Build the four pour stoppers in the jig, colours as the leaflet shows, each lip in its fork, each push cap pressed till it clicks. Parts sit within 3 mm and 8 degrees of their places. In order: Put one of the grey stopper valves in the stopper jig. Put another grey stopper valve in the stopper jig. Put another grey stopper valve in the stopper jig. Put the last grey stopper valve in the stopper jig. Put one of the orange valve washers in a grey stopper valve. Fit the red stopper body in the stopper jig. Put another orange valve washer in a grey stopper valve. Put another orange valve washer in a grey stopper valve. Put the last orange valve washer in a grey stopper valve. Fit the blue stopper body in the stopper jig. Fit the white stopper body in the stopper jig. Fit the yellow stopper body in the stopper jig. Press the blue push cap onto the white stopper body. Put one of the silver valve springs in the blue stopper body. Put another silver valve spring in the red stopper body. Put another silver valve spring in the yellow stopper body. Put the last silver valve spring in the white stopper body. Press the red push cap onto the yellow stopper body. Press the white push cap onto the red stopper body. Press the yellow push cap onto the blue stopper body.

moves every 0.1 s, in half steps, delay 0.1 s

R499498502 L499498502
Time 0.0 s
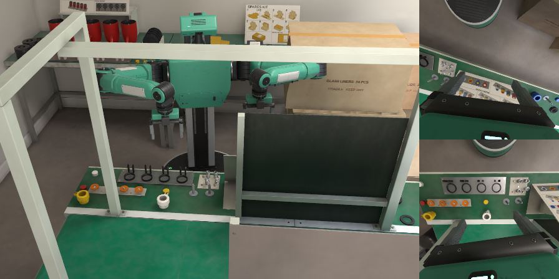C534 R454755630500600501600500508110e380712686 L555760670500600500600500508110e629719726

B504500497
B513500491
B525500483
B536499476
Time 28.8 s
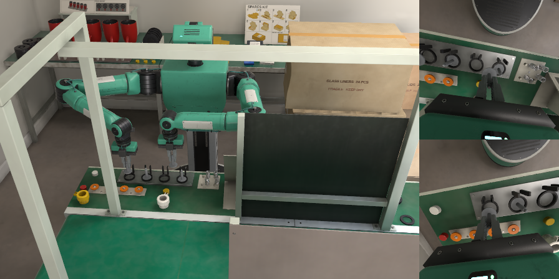C534 R402807647500600500600500491011e330733703 L454795642501600500600499491010e546735632

L490498502
hold
L502498501
hold
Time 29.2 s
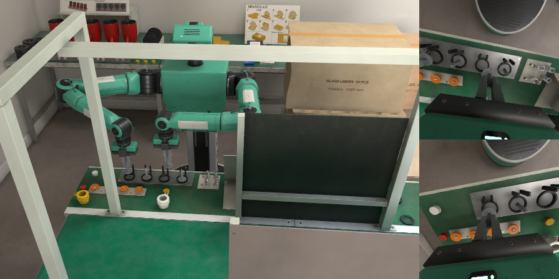C534 R402807647500600500600500491011e330733703 L450795642500600500600500491010e543735632

hold
L502498501
R504498502 L504500500
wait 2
L504498502
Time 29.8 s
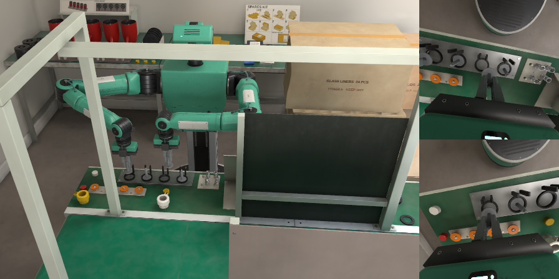C534 R402807647500600500600500491011e330733702 L450796642500600500600500491010e543735632

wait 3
L502498501
hold
hold
R504506502
R505516503
R505524503
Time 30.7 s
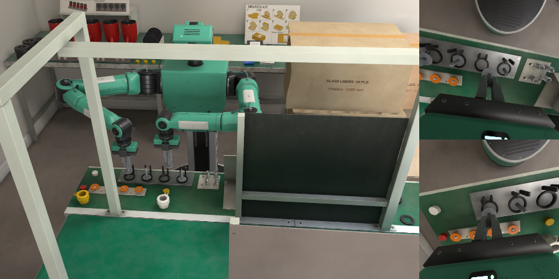C534 R402807647500600500600500491011e330733702 L451795642500600500600500491010e543735632

R504528502
R503524504498502499500
R501518503
R501512503500500500500
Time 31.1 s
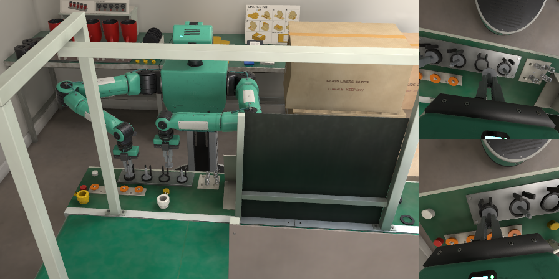C534 R403813648500600500600500490011e330736701 L451796642500600500600500491010e543735632

R502508501
R502504501
R502500501
hold
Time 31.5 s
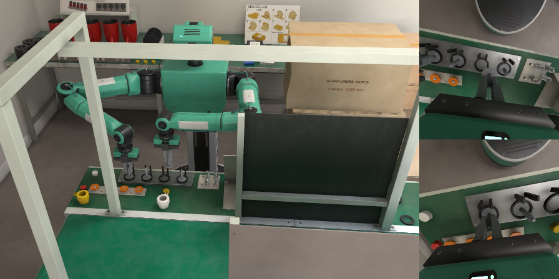C534 R402816648500600500600500490011e330737701 L451796642500600500600500491010e543735632

hold
R502498501500500500518
hold
hold
hold
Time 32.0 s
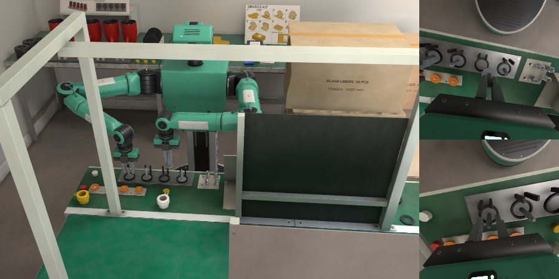C534 R403816648500600500600500490029e330737701 L451796642500600500600500491010e543735632

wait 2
R502490501
R501478503
R499464502 L497502501
R494454499500504500500e497478510 L490512502500502500500
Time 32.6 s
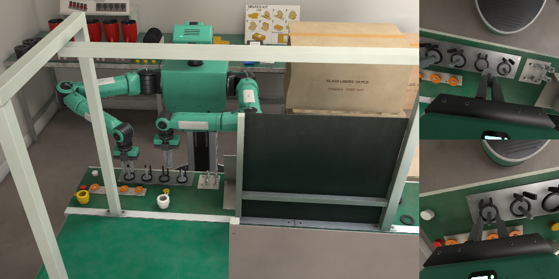C534 R402813648500600500600500490029e330736701 L450796642500600500600500491010e543735632

R474458489500514500500 L481524501
R448474475500530500500 L472534501
R420490463500548500529 L475536500
R401498453500562500500 L484528501
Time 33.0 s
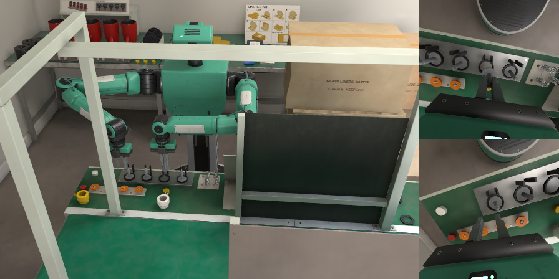C534 R396806645500600500598500479029e328733706 L446801642500600500600500490010e538738632

R398498449500568500500 L493518501
R405496453499564502500e496498512 L499510502
R418500462499552502500 L502506501
R439508470499534502500 L502502501
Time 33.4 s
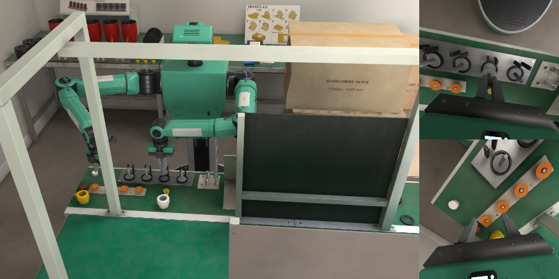C534 R372806632500600500573500432058e326735711 L444806642500600500600500490010e536741632

R460518481499518502500
R484524492499508502500 L503500504
R498522499
R502514501
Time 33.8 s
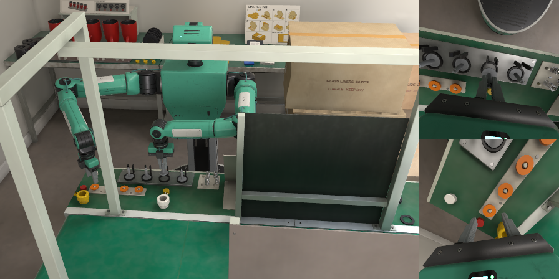C534 R364810629500600500564500423058e326736711 L443806642500600500600500490010e536742632

R502506501 L502498501
R502502501
L502498501
hold
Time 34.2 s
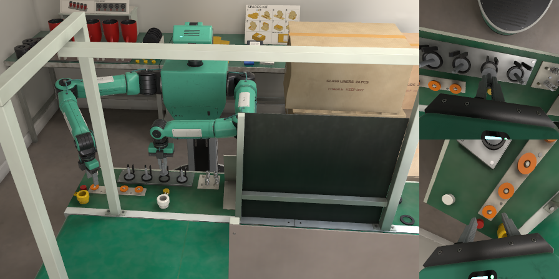C534 R364812629500600500564500423058e326737711 L444806642500600500600500490010e536742632

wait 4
R503510504 L502506501
R503524504 L501516503
R502534501 L503526504
R502538501498500499500 L504528502
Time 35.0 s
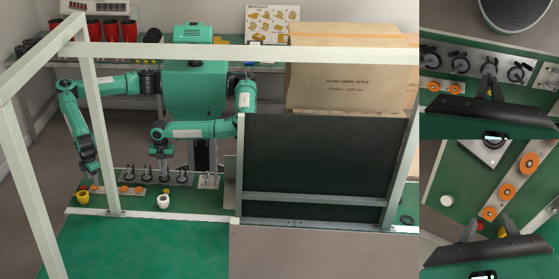C534 R364815629500600500564500423058e326738711 L444808642500600500600500490010e536743632

R504532502 L502524501
R502518501500500500460 L501516503
R502506501500500500460 L501512503
R501500503500500500460 L502510501
